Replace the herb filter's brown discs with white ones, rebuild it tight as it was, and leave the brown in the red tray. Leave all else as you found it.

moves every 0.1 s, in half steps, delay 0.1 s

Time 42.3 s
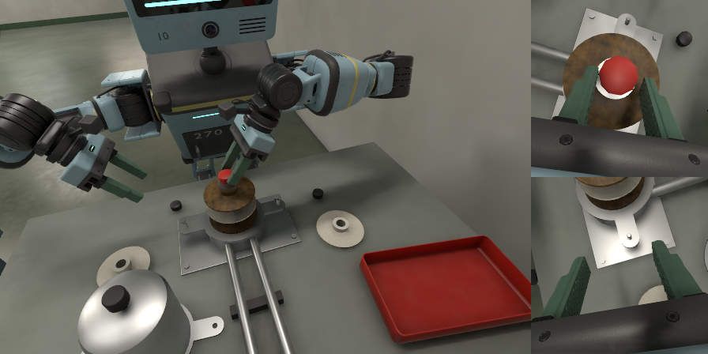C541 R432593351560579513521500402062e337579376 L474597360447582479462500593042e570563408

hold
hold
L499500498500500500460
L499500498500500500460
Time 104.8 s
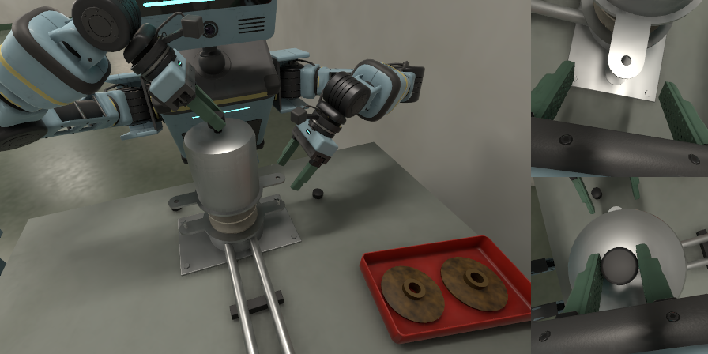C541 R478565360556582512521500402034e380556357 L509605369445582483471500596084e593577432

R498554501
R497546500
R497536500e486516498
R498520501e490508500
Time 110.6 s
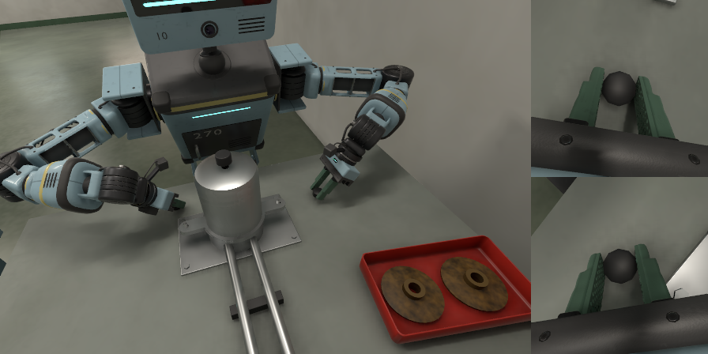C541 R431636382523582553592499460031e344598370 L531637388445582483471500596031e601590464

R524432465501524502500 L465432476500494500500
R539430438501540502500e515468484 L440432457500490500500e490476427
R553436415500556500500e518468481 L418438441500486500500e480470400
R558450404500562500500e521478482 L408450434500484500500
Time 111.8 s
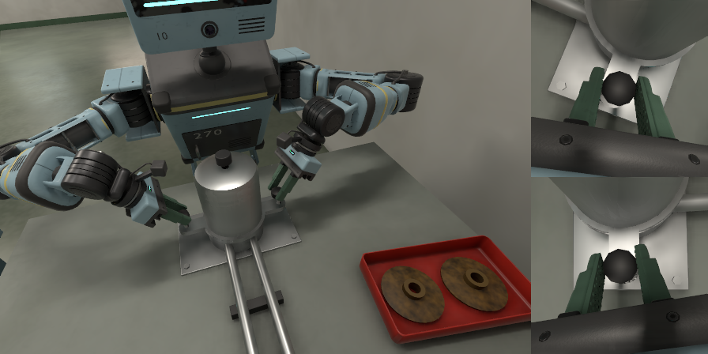C541 R449617352551582526545500411031e351590363 L502618367449582474454500589031e591581428

R501514502 L501514502
R500526503 L504526502
R498526501 L503526500
R499520498 L500520500
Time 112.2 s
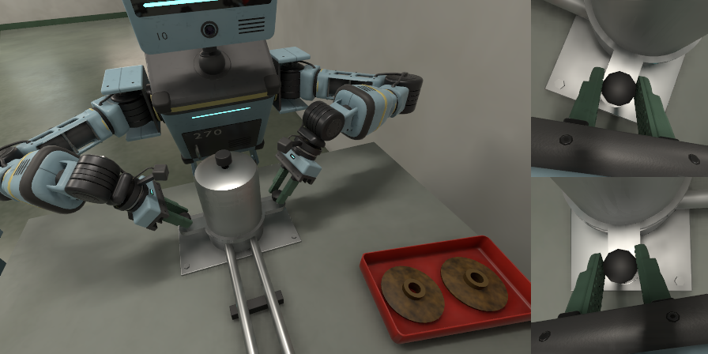C541 R449621352551582526545500411031e351592364 L502622368449582474454500589031e592583429

R500512500 L500512500
hold
hold
R500502500500500500510 L502502499500500500510
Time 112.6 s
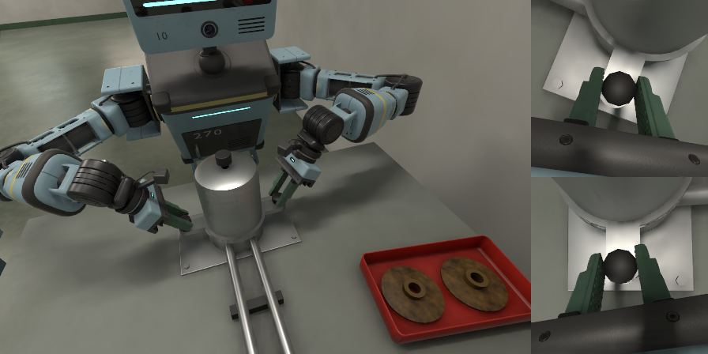C541 R449623352551582526545500411031e350592364 L502623368449582474455500589031e592584429

R500502500500500500507 L502500499500500500507
hold
R502498503 L499498498
R512500513 L488500487
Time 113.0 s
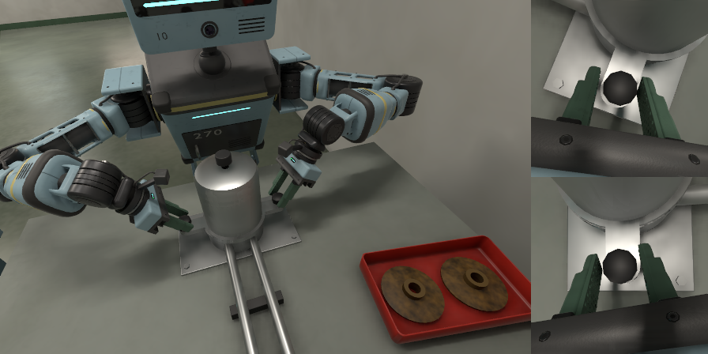C541 R449623352551582526545500411038e350592364 L502623367449582474455500589038e592584429

R516502521 L484502479
R483502500 L516504498
R450502480 L550502517
R461502472 L542502529499498498500
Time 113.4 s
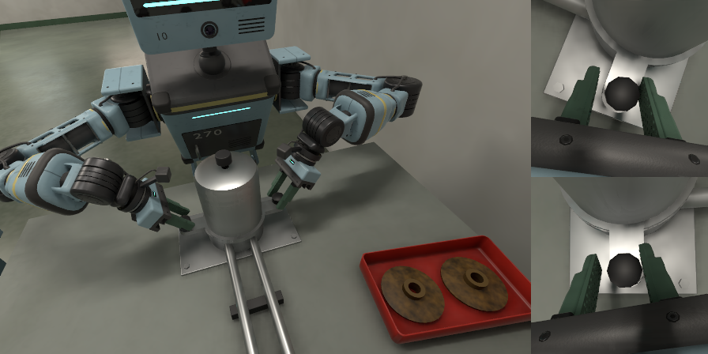C541 R446623352552582525545499411039e348593365 L505624368448582475455499589039e593585431

R496502475 L507500522
R536500498 L464502499e483490470
R557500522 L441502475e468488441
R542500529 L457502470
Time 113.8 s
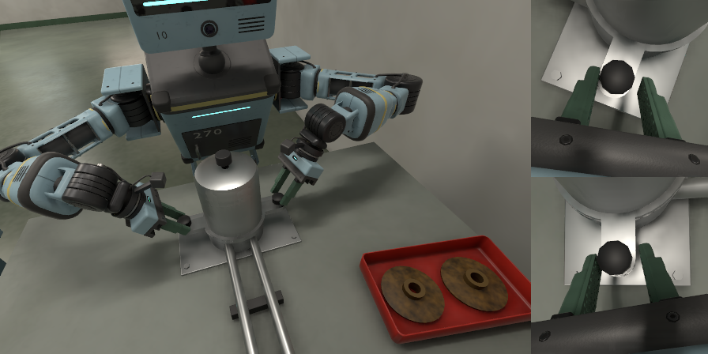C541 R451623352551582527546500411039e352593363 L500624368450582473454501589039e591583427

R504500522 L495500476
R463498500 L537498500
R441498475e459492528 L561500524
R460500470 L544500529
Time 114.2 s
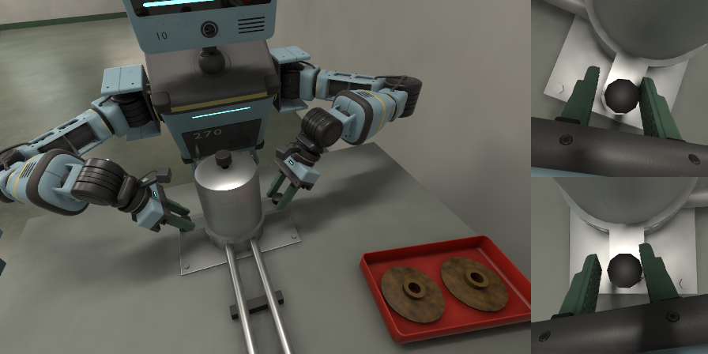C541 R446623352552582526545499411039e348592365 L505624368449582475455499589039e593584431

R496500475 L507500522
R539502498 L463500500
R560502523 L441500475
R540500527 L457502470
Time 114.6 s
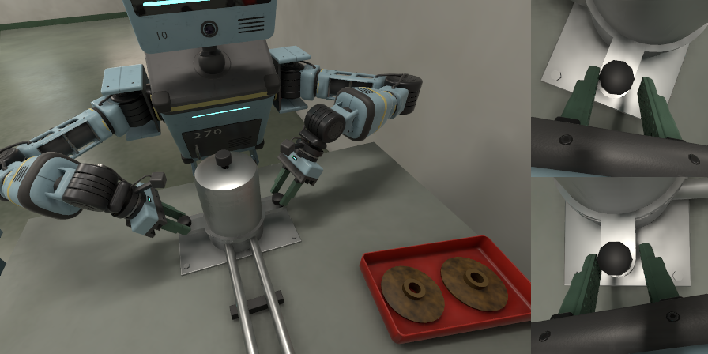C541 R451623352551582527546501411039e353593362 L500624368450582473454500589039e591584427

R504500522 L495502476
R461500502 L537500500e516496528
R442500476 L561498524
R460500470 L546498531
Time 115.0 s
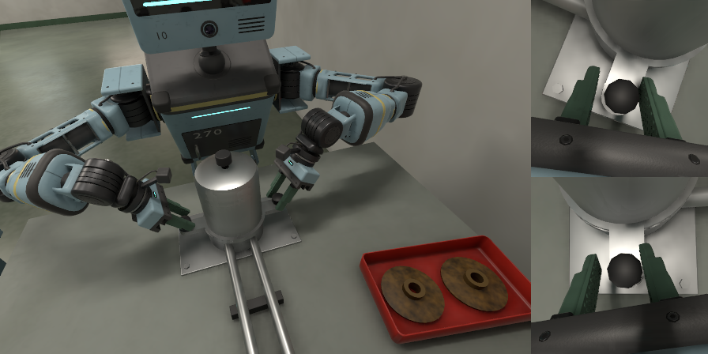C541 R446623352552582525545499411039e348593366 L505624368449582475455499589039e593584431

R498500477 L507498522
R537502500 L463500500
R560502523e541494472 L441502475
R540502527 L457502470
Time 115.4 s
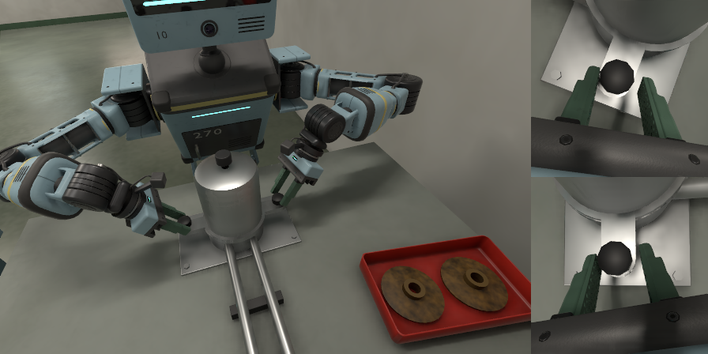C541 R451623352551582527546501411039e352593363 L500624368450582473454501589039e591584428

R504500522 L495500476
R463500500 L537498500
R442500476 L560498523
R460500470 L544500529e526494551
